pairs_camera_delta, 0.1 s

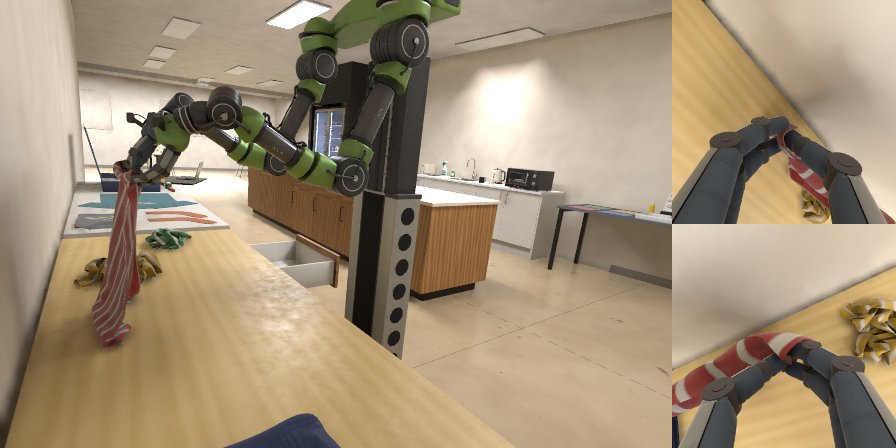R -570 -160 1015, -54 83 -14, -29 -2 96, 0, tips 0 -5 143, 12 8 146, -12 7 146. L -418 -99 781, -54 84 -12, -84 -51 18, 0, tips 0 4 145, 12 -4 146, -12 -4 148. Base. Camera 1309, 7 -98 -21

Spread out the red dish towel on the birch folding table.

R: position x=+27 y=+40 z=+29 rotation rx=+1.8 ry=-0.1 rz=-1.2 thumb thumb_x=+0 thumb_y=+7 thumb_z=-4 index index_x=+0 index_y=-8 index_z=-3 middle middle_x=+0 middle_y=-8 middle_z=-3 | L: position x=+27 y=+39 z=+28 rotation rx=-1.2 ry=+1.8 rz=-1.4 grip=+1 thumb thumb_x=+0 thumb_y=-27 thumb_z=-18 index index_x=+0 index_y=+21 index_z=-12 middle middle_x=+0 middle_y=+23 middle_z=-13 | base forward=+0 left=+0 turn_left=+0.0
